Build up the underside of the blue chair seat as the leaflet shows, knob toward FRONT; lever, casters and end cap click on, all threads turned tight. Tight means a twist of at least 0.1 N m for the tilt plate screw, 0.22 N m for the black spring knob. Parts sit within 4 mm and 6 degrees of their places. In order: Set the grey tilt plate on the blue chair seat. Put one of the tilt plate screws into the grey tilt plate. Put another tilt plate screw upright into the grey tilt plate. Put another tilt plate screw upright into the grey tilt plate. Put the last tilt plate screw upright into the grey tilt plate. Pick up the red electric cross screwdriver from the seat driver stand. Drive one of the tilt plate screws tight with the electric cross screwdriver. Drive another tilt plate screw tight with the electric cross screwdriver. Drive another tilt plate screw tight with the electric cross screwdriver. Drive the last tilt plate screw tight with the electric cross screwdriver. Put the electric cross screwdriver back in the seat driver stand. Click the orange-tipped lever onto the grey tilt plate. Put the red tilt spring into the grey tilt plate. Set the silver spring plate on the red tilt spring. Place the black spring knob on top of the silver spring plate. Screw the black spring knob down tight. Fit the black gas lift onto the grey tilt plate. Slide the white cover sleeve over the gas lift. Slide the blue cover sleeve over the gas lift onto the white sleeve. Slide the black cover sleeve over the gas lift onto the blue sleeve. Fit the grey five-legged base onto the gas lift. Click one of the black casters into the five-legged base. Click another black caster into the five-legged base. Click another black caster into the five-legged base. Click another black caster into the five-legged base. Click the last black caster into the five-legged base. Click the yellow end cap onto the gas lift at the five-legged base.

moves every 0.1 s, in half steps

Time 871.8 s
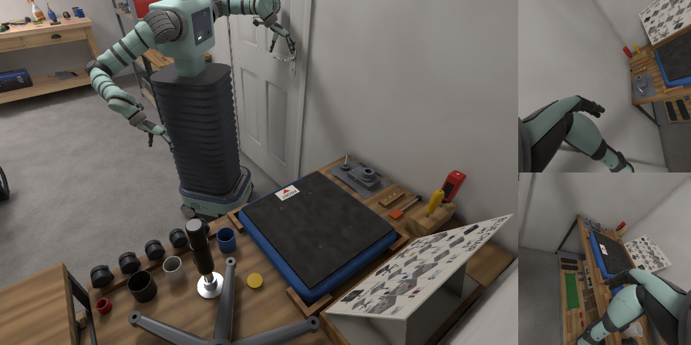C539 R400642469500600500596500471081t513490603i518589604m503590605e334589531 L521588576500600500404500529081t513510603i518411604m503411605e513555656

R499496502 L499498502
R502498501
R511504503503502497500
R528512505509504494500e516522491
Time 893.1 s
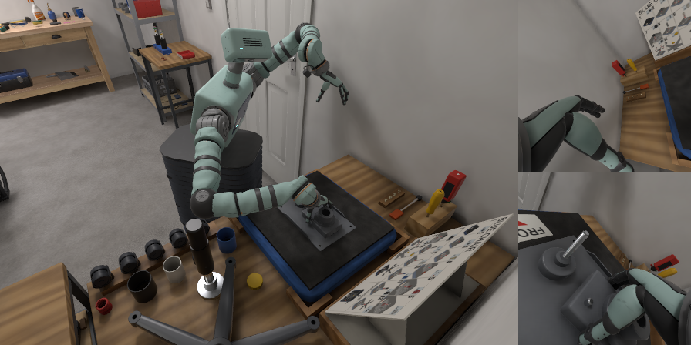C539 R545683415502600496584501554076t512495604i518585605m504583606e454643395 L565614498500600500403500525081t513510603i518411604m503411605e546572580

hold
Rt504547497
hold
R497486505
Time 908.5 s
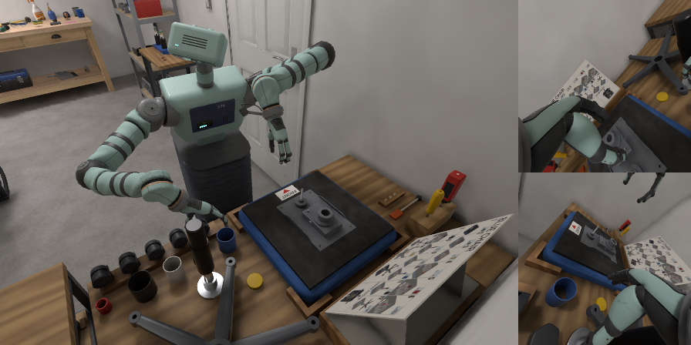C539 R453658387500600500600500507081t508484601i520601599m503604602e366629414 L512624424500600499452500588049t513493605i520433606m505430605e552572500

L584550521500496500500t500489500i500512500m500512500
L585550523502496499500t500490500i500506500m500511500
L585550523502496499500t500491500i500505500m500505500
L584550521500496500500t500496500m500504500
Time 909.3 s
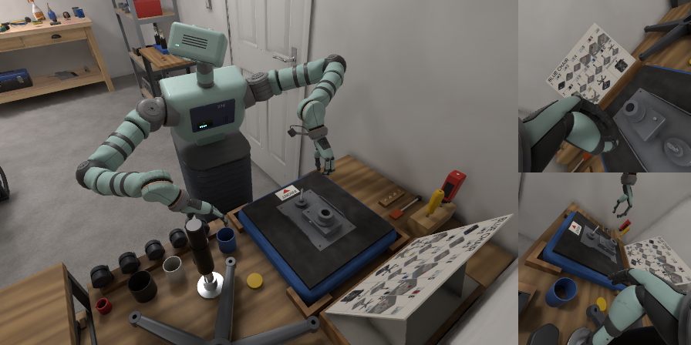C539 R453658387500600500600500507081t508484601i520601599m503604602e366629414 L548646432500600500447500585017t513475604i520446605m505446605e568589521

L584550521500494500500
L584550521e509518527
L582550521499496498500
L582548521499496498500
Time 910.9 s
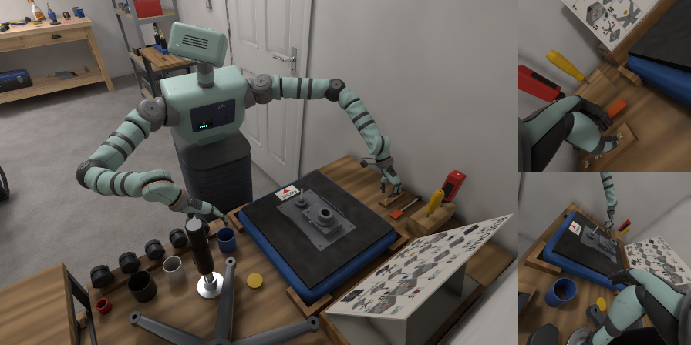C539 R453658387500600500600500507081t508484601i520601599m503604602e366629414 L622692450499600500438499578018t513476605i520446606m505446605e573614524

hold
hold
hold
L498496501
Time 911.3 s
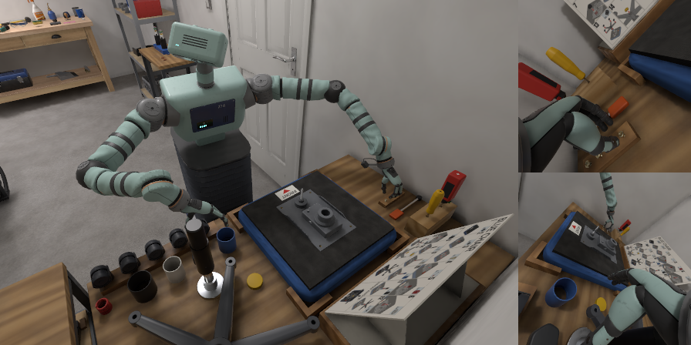C539 R453658387500600500600500507081t508484601i520601599m503604602e366629414 L623693450500600500438500578018t513476605i520446606m505446605e573614523

hold
R496498501
hold
hold
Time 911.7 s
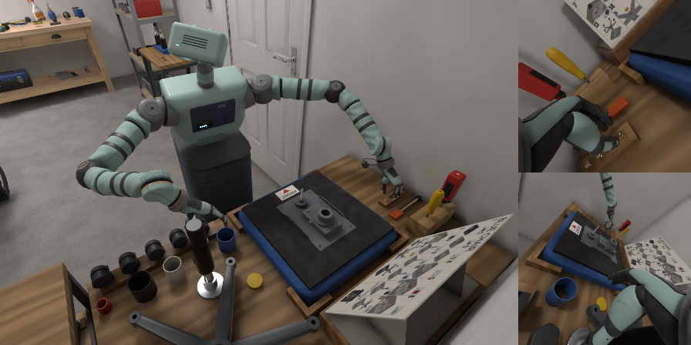C539 R453659387500600500600500507081t508484601i520601599m503604602e366629414 L623693450500600500438500578018t513476605i520446606m505446605e573614523

hold
L494512500
L491528498499500498500
L494528500
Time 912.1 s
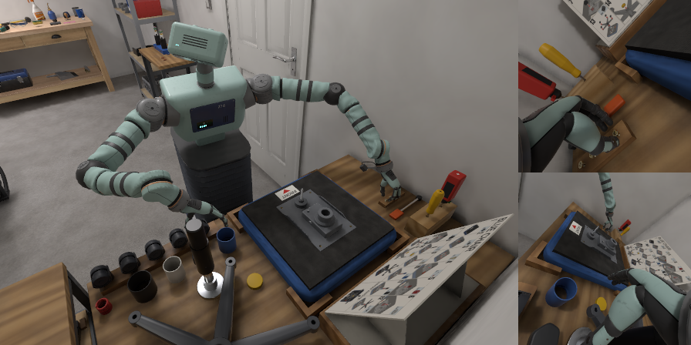C539 R453659387500600500600500507081t508484601i520601599m503604602e366629414 L622696450500600500437500578018t513476605i520446606m505446605e573616522

L494518502
L496506501
hold
L496496501
hold
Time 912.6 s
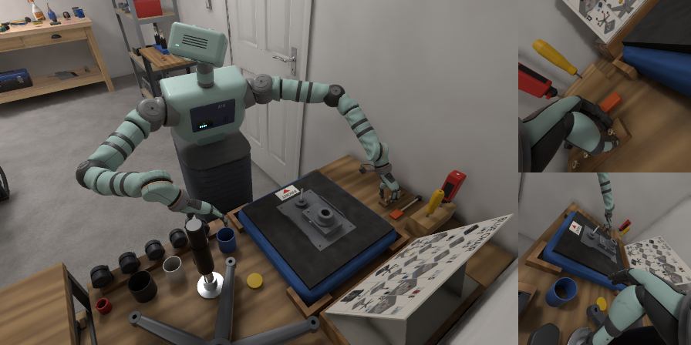C539 R453659387500600500600500507081t508484601i520601599m503604602e366629414 L622700449500600500438500578018t513476605i520446606m505446605e572618521

hold
hold
L496494501
hold
L496494501
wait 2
L499500502500498500500
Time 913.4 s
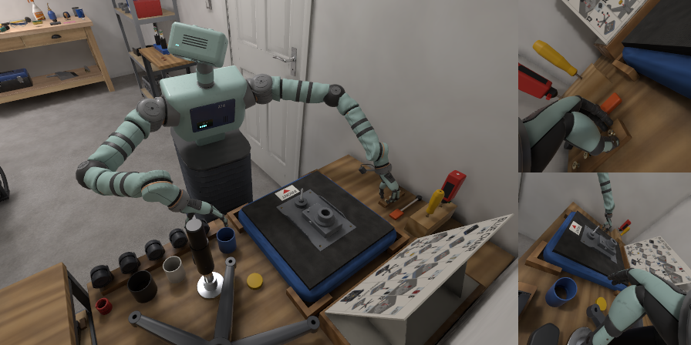C539 R453659387500600500600500507081t508484601i520601599m503604602e366629414 L622699449500600500437500578018t513476605i520446606m505446605e572618521

L499502504
L497500503
hold
hold
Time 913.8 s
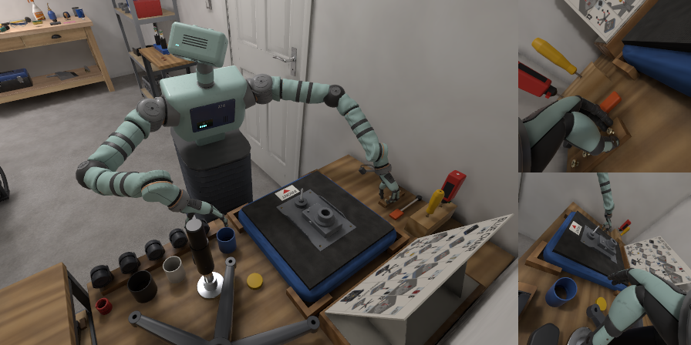C539 R453659387500600500600500507081t508484601i520601599m503604602e366629414 L622700450500600500437500577018t513476605i520446606m505446605e572618521

L498496501
L500496500500502500500
hold
hold
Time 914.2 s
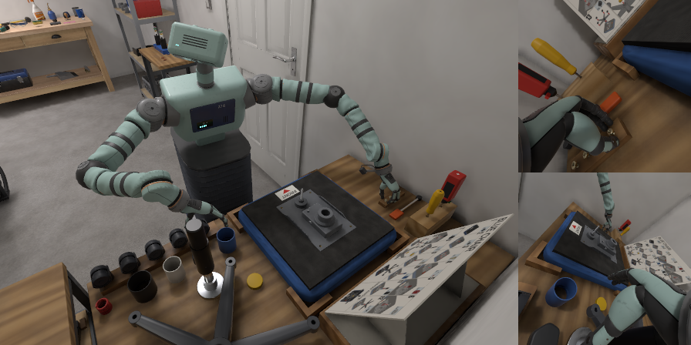C539 R453659387500600500600500507081t508484601i520601599m503604602e366629414 L622700449500600500437500578018t513476605i520446606m505446605e572619521

hold
L497494503
hold
L496494501
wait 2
Lt500497500i500504500m500503500
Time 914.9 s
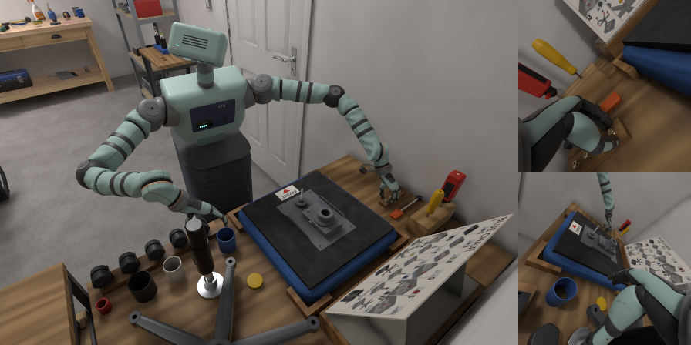C539 R453659387500600500600500507081t508484601i520601599m503604602e366629414 L622700449500600500437500578018t513476605i520446606m505446605e572618521

Lt500495500i500506500m500505500
Lt500494500i500507500m500505500
Lt500494500i500507500m500506500
Lt500495500i500507500m500506500
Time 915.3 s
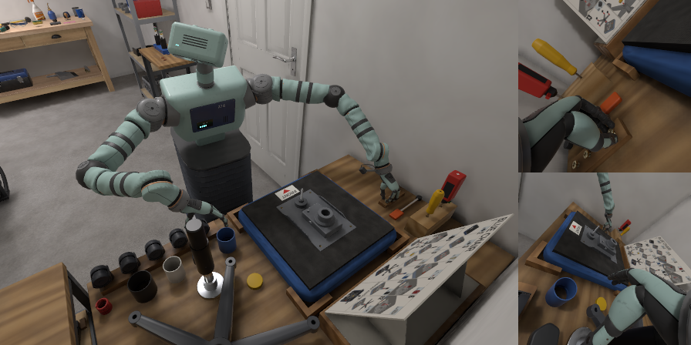C539 R453659387500600500600500507081t508484601i520601599m503604602e366629414 L622700449500600500437500578008t513471605i520452606m506450606e572618521

Lt500499500i500502499m500506500
Lt500496499i499504499m500501499
hold
hold
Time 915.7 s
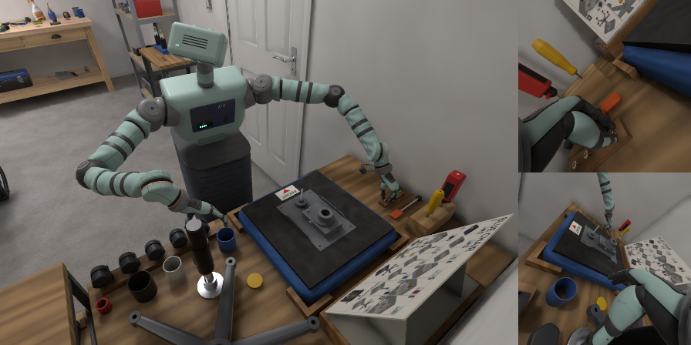C539 R453659387500600500600500507081t508484601i520601599m503604602e366629414 L622700449500600500437500578005t512471605i520455606m506453606e572618521

Lt501495498i500502499
hold
hold
hold
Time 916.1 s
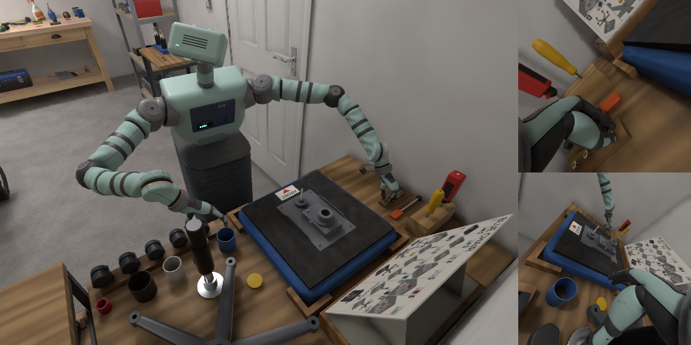C539 R453659387500600500600500507081t508484601i520601599m503604602e366629414 L622700449500600500437500578004t512470605i521455606m506452606e572618521

hold
L497494503
L497488503
L496482501
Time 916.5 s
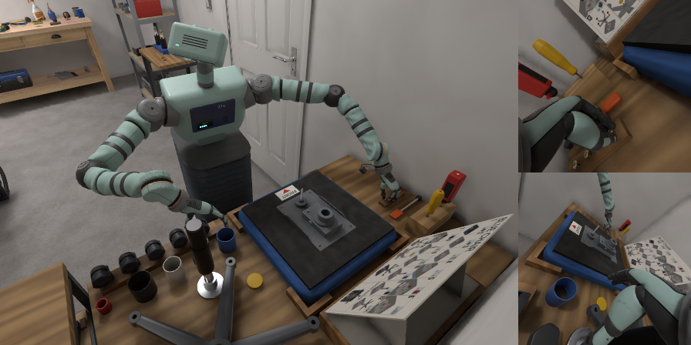C539 R453659387500600500600500507081t508484601i520601599m503604602e366629414 L622699450500600500438500578004t513469604i521454606m506452606e572618522

L496472501
L494464502
L482454496500498500500
L468444488
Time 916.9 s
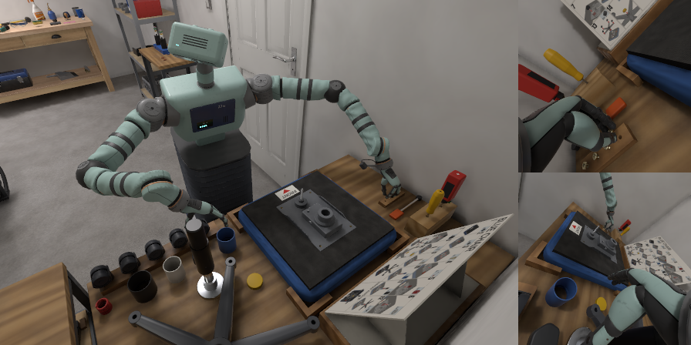C539 R453659387500600500600500507081t508484601i520601599m503604602e366629414 L621693449500600500437500578004t513469604i521454606m506452606e573613524

L447438479502500499500e498454501
L428438472
L417444469502500499500i499503499m500503499
L413450468502500499500
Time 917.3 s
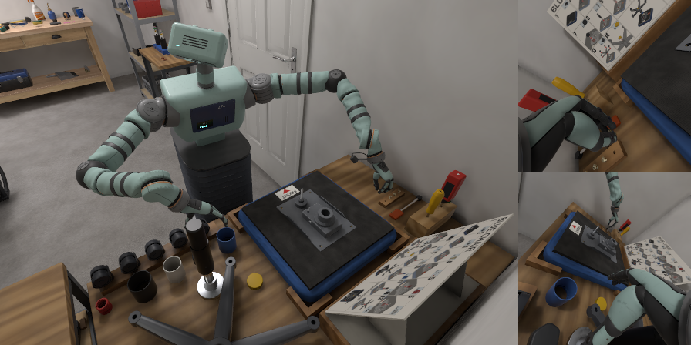C539 R453659387500600500600500507081t508484601i520601599m503604602e366629414 L606679443501600501437500578004t513469604i521454606m506452606e572603525

L411456468502500499500
L409460469
L407466469502500499500
L405470470e490484461
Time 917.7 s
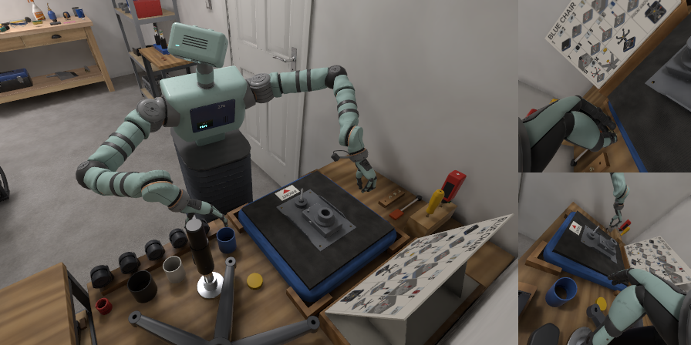C539 R453659387500600500600500507081t508484601i520601599m503604602e366629414 L586671435502600502437500578004t513470604i521455606m506452606e571599523

L403474472e489486458
L401478473e486486456
L402484475500502500500
L401484479
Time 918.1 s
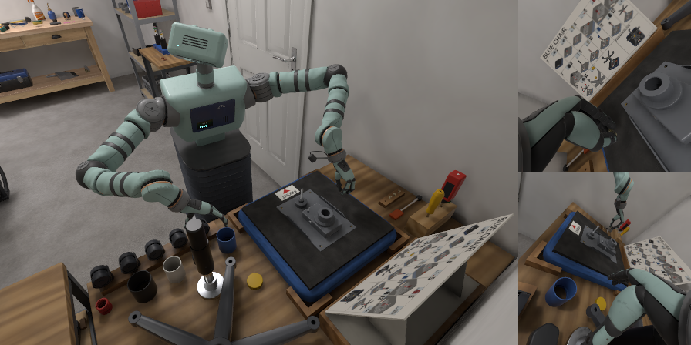C539 R453658386500600500600500507081t508484601i520601599m503604602e366628414 L568667429503600502437500578004t513470604i521455606m506453606e568595514

L400492483501502502500
L400494483501504502500
L400500490
L399508496499504502500e470496444
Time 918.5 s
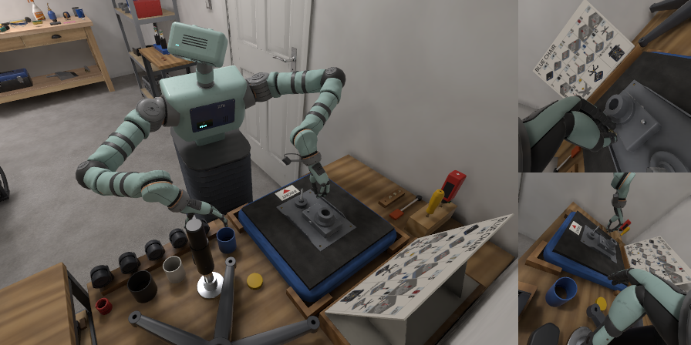C539 R453659387500600500600500507081t508484601i520601599m503604602e366629414 L543666425502600502439500579004t513470604i521455606m506453606e564594503

L402520504499506502500e471506446
L406530511499506502500e471516448
L416544520499506502500
L429552528499506502500
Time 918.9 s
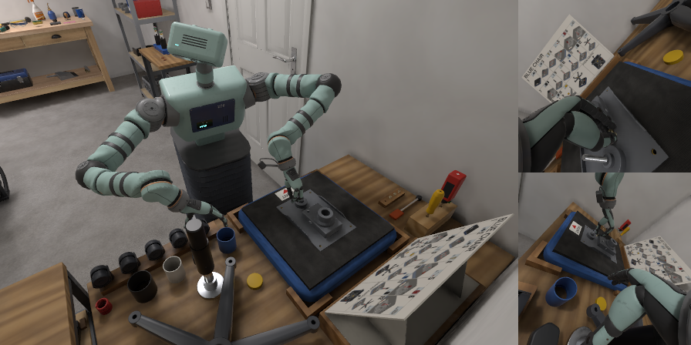C539 R453659387500600500600500507081t508484601i520601599m503604602e366629414 L522673426501600501442500582004t513470604i521455606m506453606e558597491

L447544525499504502500
L467528517499502502500
L484514510
hold
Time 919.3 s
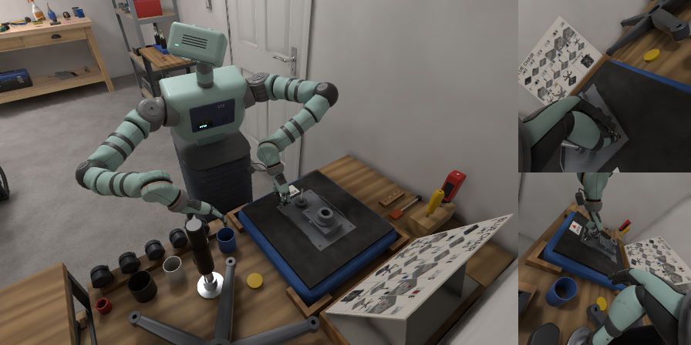C539 R453659387500600500600500507081t508484601i520601599m503604602e366629414 L513681430500600500444500583004t513470604i521455606m506453606e555602487

L501498502
hold
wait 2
L502498501
L503498503
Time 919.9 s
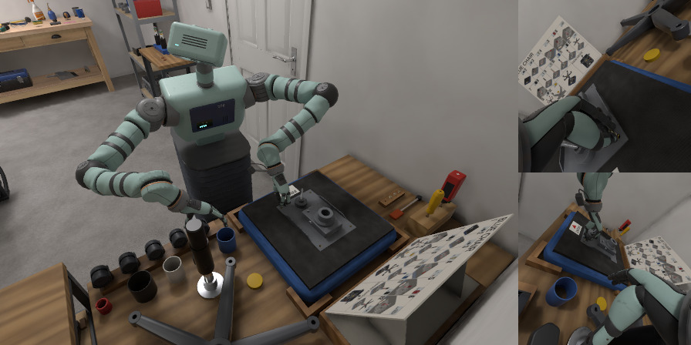C539 R453659387500600500600500507081t508484601i520601599m503604602e366629414 L514681430500600500444500583004t513470604i521455606m506453606e555602487

hold
hold
hold
L502502501
L502506501
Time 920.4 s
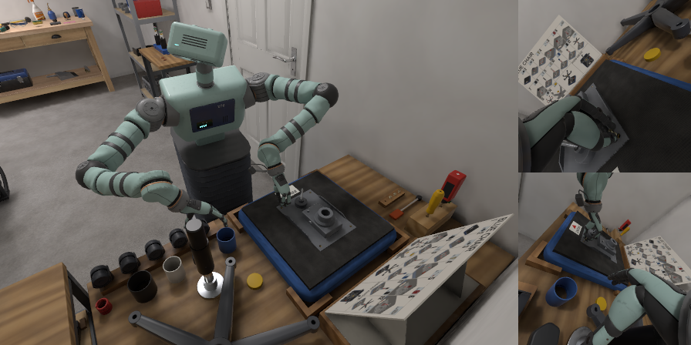C539 R453659387500600500600500507081t508484601i520601599m503604602e366629414 L514682430500600500444500583004t513470604i521455606m506453606e555602487

L501506502
L501506502
L501504502
L499504502
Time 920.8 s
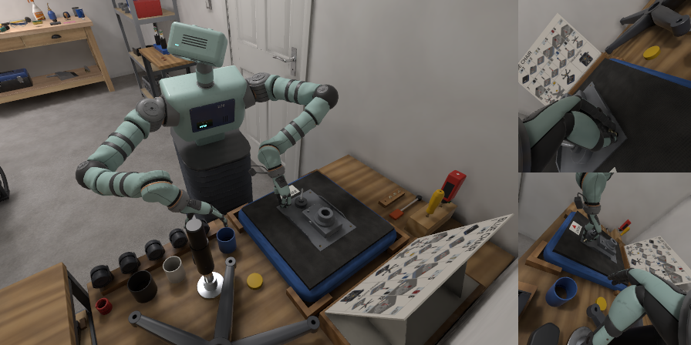C539 R453659387500600500600500507081t508484601i520601599m503604602e366629414 L514684430500600500444500583004t513470604i521455606m506453606e555604487

L499504502
L498504501
hold
L501500502
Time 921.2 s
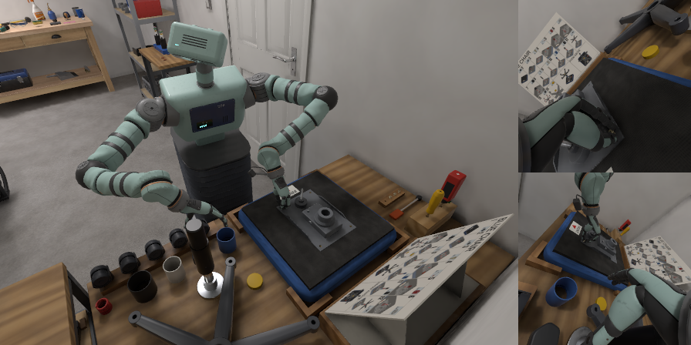C539 R453659387500600500600500507081t508484601i520601599m503604602e366629414 L514685430500600500444500583004t513471605i520455606m506453605e555605486

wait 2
Lt501497499i499502499m500501499
Lt500499500i500501500m500501500
Lt500501500i500499500m500499500
L501498502t500501500i500499500m500498500
Lt500502500i500498500m500497500
Lt500502500i500497500m500497500
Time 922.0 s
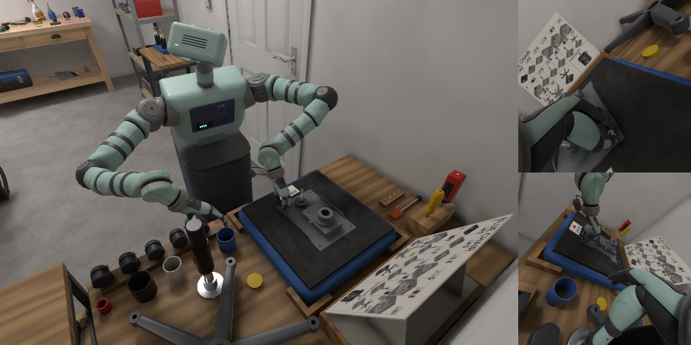C539 R453659387500600500600500507081t508484601i520601599m503604602e366629414 L514685430500600500444500583009t512473605i520453606m506451605e555605486

Lt500504500i500496500m500496500
Lt500502500i500494500
Lt501500500
Lt501498500
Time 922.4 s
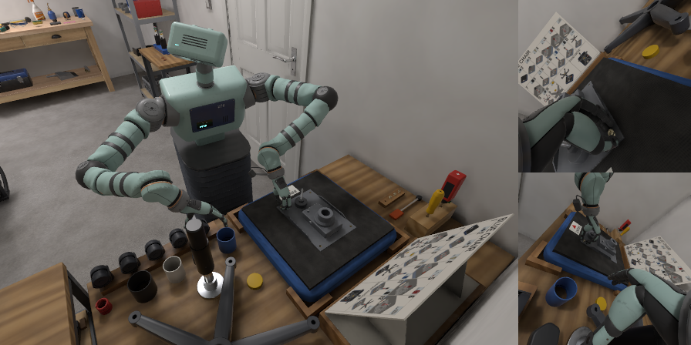C539 R453659387500600500600500507081t508484601i520601599m503604602e366629414 L514685430500600500444500583015t513475605i520447606m506448605e555605486

hold
hold
L501490502t500502499i500498499m500497500
L501480502
L501468504t500502500
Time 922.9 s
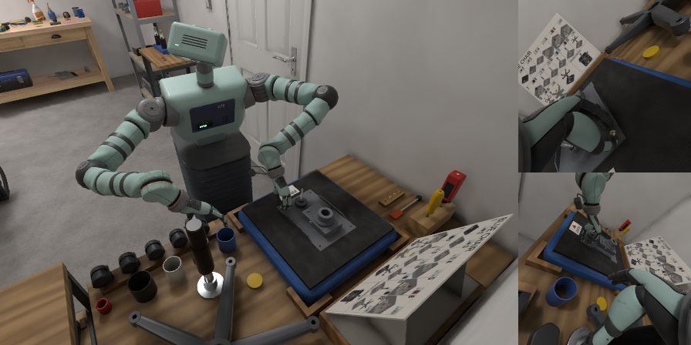C539 R453659387500600500600500507081t508484601i520601599m503604602e366629414 L514683430500600500444500583017t513475604i520446605m506446605e555604487

L505454503
L521436503
L542424503e520452542
L562432506
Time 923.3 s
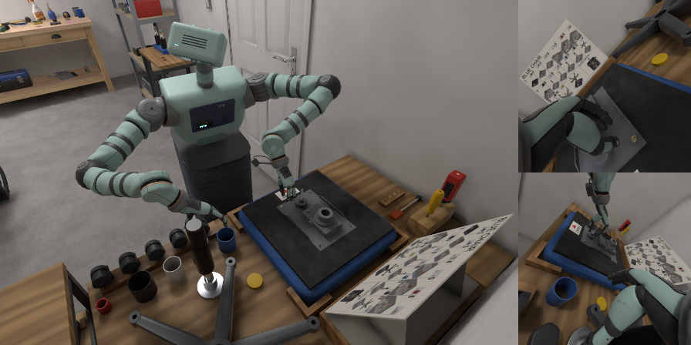C539 R453659387500600500600500507081t508484601i520601599m503604602e366629414 L519671430500600500444500583019t513476605i520445605m506445605e558595493

L578444506502498499500
L592462504
L601478504
L603494505
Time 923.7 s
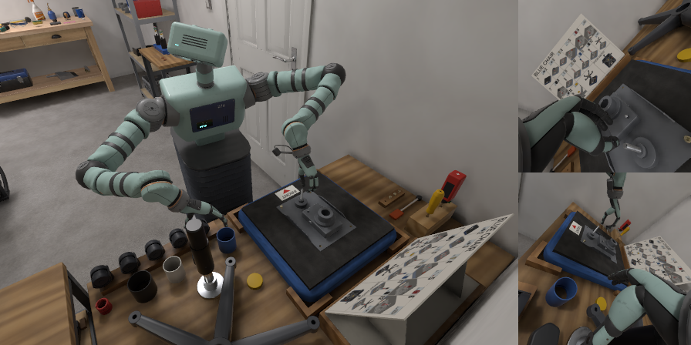C539 R453659387500600500600500507081t508484601i520601599m503604602e366629414 L536663430500600501443499582019t513476605i520445605m506445605e566592508

L603506507500498500500
L603514507
L602518508499498498500e512514530
L600524508e507514519
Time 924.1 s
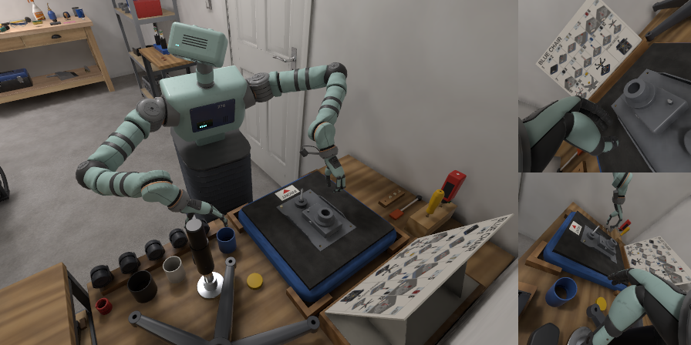C539 R453659387500600500600500507081t508484601i520601599m503604602e366629414 L562666432500600501442499582019t513476605i520445605m506445605e570595519

L598530509499498498500e507520511
L597532513e506522507
L595536516500498500500e505524505
L592536519e504524501
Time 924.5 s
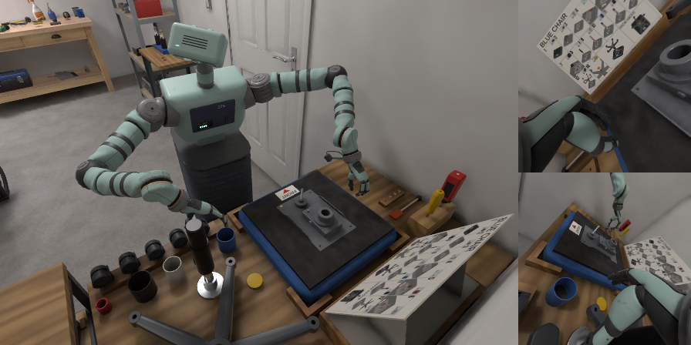C539 R453658387500600500600500507081t508484601i520601599m503604602e366629414 L582672434500600502442499581019t513476605i520445605m506445605e571599522

L591542523498496499500e504528499
L590542525
L587542530499498498500
L585544537499498498500
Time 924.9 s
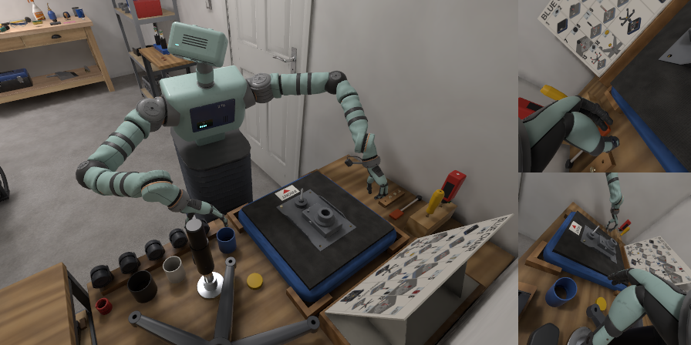C539 R453659387500600500600500507081t508484601i520601599m503604602e366629414 L605684440500600501440499580019t513476605i520445605m506445605e572605522

L582540542498496499500
L581538547
L577536548499498498500
L558526540499498498500
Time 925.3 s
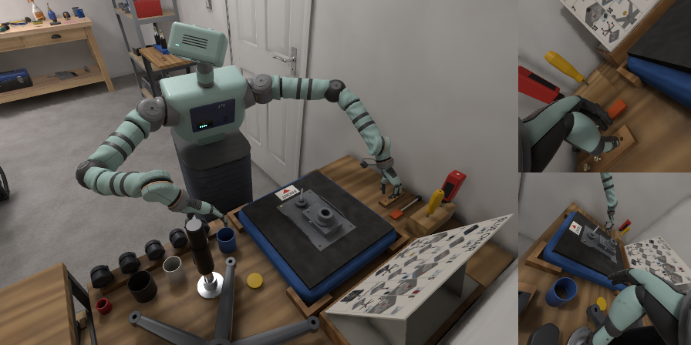C539 R453659387500600500600500507081t508484601i520601599m503604602e366629414 L623693450499600500438500578019t513476605i520445605m506445605e573615523

L537514529
L516504514
L501500504
hold
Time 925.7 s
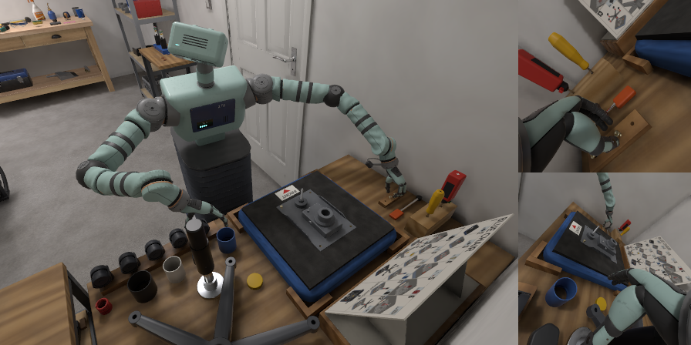C539 R453658387500600500600500507081t508484601i520601599m503604602e366629414 L629696454500600500438500578019t513476605i520445605m506445605e573619524

hold
hold
hold
L496494501
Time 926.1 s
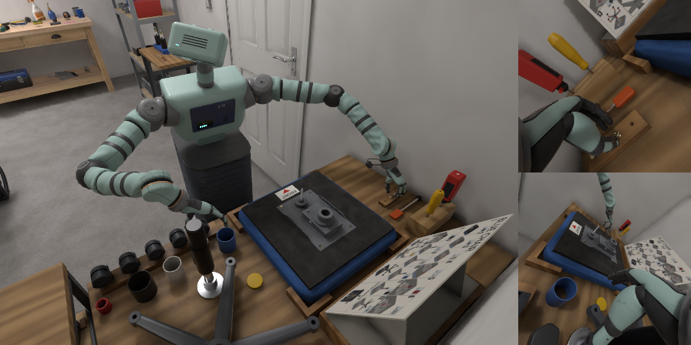C539 R453659387500600500600500507081t508484601i520601599m503604602e366629414 L629696454500600500438500578019t513476605i520445605m506445605e573619524

L494492500
hold
hold
hold
L497508503
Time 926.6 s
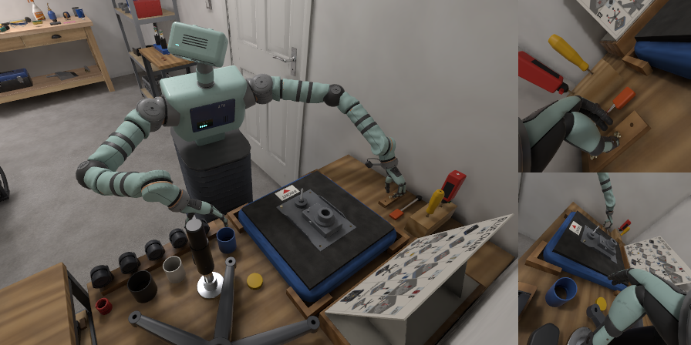C539 R453659387500600500600500507081t508484601i520601599m503604602e366629414 L628696454500600500438500578019t513476605i520445605m506445605e573619524

L497518503
L497514503
L496508501
L496502501
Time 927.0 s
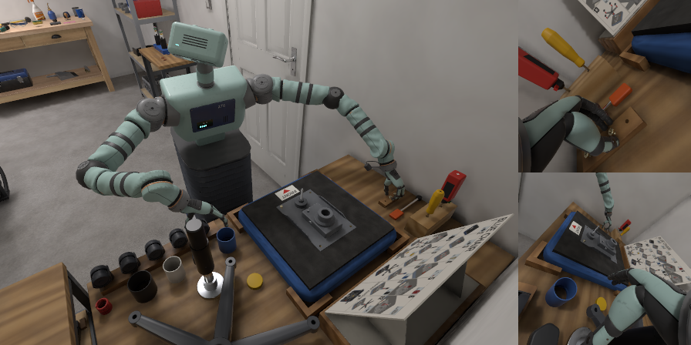C539 R453659387500600500600500507081t508484601i520601599m503604602e366629414 L628700454500600500438500578019t513476605i520445605m506445605e572621523

L496498501500498500500
hold
hold
Lt500496500i500501500m499503500
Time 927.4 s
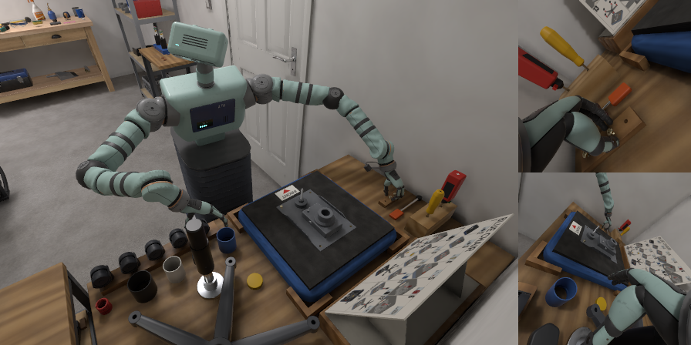C539 R453659387500600500600500507081t508484601i520601599m503604602e366629414 L628700454500600500437500578019t513476605i520445605m506445605e572621523

Lt500494500i500504500m499505500
Lt500494500m500505500
Lt500495500i500504500m500505500
Lt500495500i500504500m500505500
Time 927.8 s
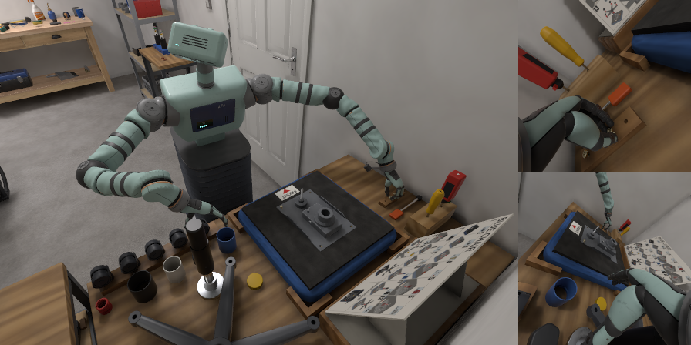C539 R453659387500600500600500507081t508484601i520601599m503604602e366629414 L628700454500600500437500578007t513470605i521450605m505451606e572621523

Lt500495500i500504501m500505500
Lt500500499i499504500m500500499
Li499504500m500499499
Lt500494498i499501499m500503499
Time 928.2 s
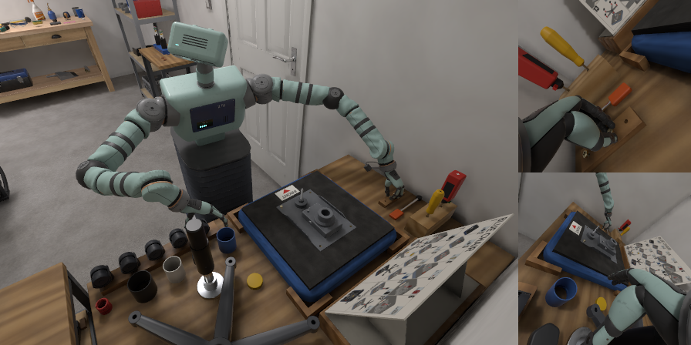C539 R453659387500600500600500507081t508484601i520601599m503604602e366629414 L628700454500600500437500578006t513470605i520453606m505451605e572621523

hold
hold
hold
hold
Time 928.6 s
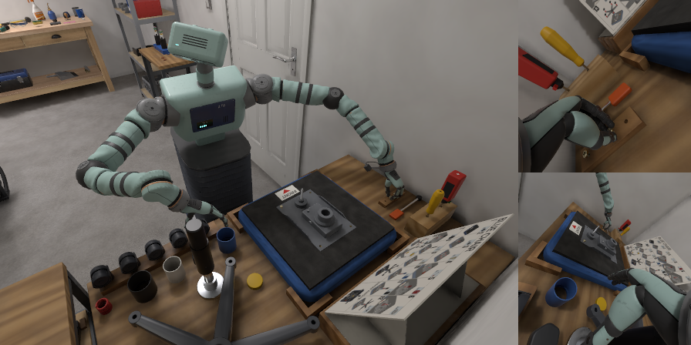C539 R453659387500600500600500507081t508484601i520601599m503604602e366629414 L628700454500600500437500578004t513468605i520451605m506452606e572621523

L497494503t500496499i500502499
L497492503500502500500
L498490501
L498484501
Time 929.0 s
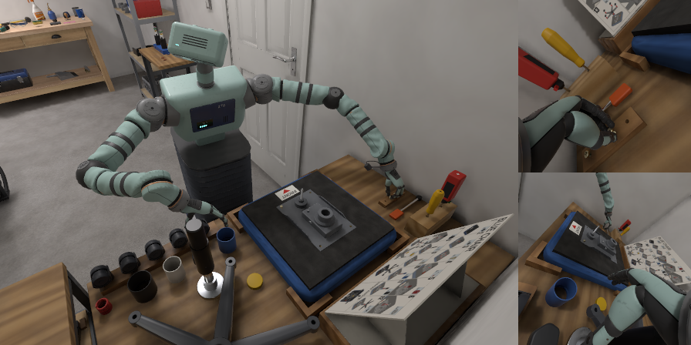C539 R453659387500600500600500507081t508484601i520601599m503604602e366629414 L628699454500600500438500578004t513468605i520452605m506452606e572621523

L496476501
L494464502e502476499
L488454503
L461446502498498499500
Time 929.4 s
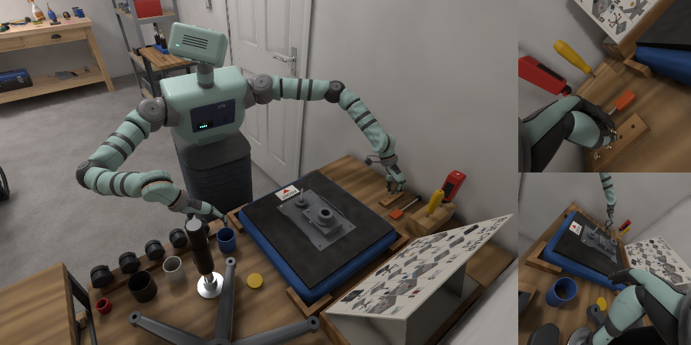C539 R453659387500600500600500507081t508484601i520601599m503604602e366629414 L626691454500600500437500578004t513468605i520452605m506452606e573615525

L433442504497496497500
L413446507498496499500
L401454508498498499500
L394464506
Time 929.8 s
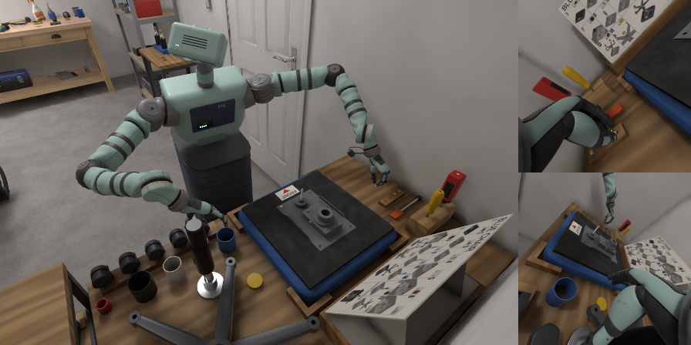C539 R453659387500600500600500507081t508484601i520601599m503604602e366629414 L607680455503600497436504577004t513468605i520452605m506452606e573602535

L393474502498500501500
L392480498
L391484494501502502500
L390490492501504502500
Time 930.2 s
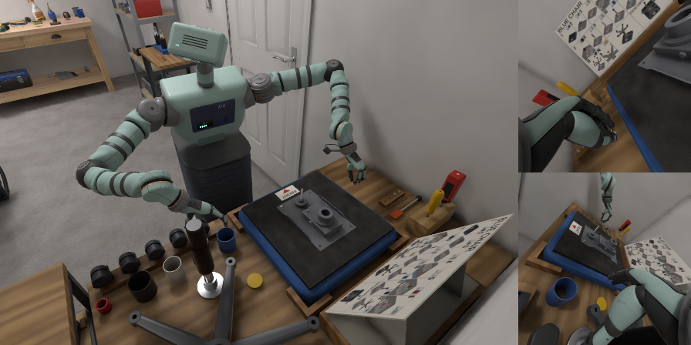C539 R453659387500600500600500507081t508484601i520601599m503604602e366629414 L586677454503600496436505577004t513468605i520452605m506452606e572599540

L389496488501506502500
L393498486502506501500
L393502486502506501500e500506446
L394508489503508503500e499504442
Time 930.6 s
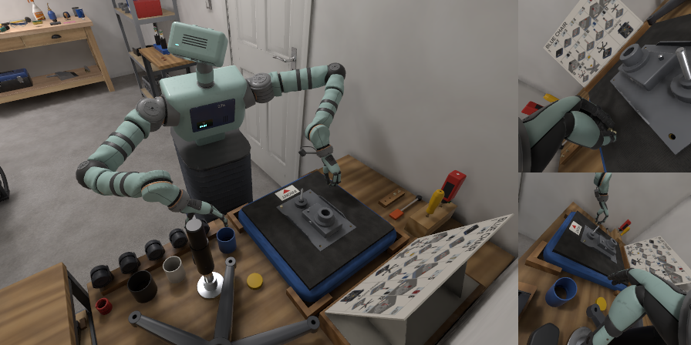C539 R453659387500600500600500507081t508484601i520601599m503604602e366629414 L563677450502600497439504579004t513468605i520452605m506452606e572600533

L397514495505510503500
L419514499505508503500
L447508502502506501500
L472506505501504502500
